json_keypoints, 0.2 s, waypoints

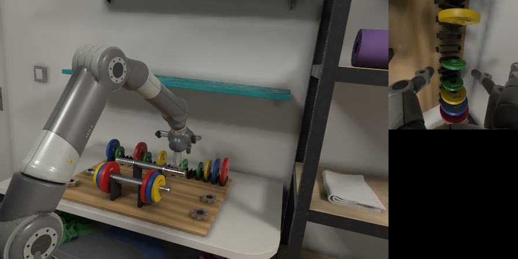R 774 -46 97, 53 3 -85, 85 6 53, 88, tips 0 -57 176, 30 125 157, 0 54 178, -30 125 157. Base. Camera -299 -486 522, 91 34 -24, 37 -92 9
{"arm": {"points": [710.8, -49.9, 198.8, 728.7, -49.0, 68.5, 819.9, -42.5, 125.6], "thumb": [0.0, -57.2, 175.7], "index": [30.3, 124.7, 156.8], "middle": [0.0, 53.9, 177.7], "ring": [-30.3, 125.2, 156.5]}, "base": [0.0, 0.0, 0.000]}

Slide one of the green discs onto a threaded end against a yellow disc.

{"arm": {"points": [717.7, -44.7, 186.7, 737.5, -43.5, 56.6, 828.1, -37.2, 115.5], "thumb": [0.0, -58.0, 175.6], "index": [30.3, 124.5, 156.1], "middle": [0.0, 54.4, 177.7], "ring": [-30.3, 124.7, 157.2]}}
